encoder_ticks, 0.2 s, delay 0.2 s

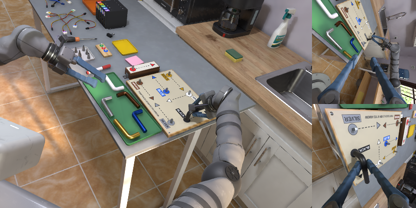R joints 79 26 -70 41 -109 70 -153, 822 -240 69, 46 38 -80, 48 66 58, 16. L joints 67 50 -52 105 -105 68 -146, 606 114 227, 38 -73 -56, -9 -63 77, 42. Camera -53 -272 841, 72 17 -67, 36 -92 15
2943,2349,1248,2514,812,2844,310,16,2808,2618,1457,3243,858,2825,384,42

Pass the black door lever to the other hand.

2943,2349,1248,2514,812,2843,310,31,2808,2618,1457,3242,859,2825,384,42
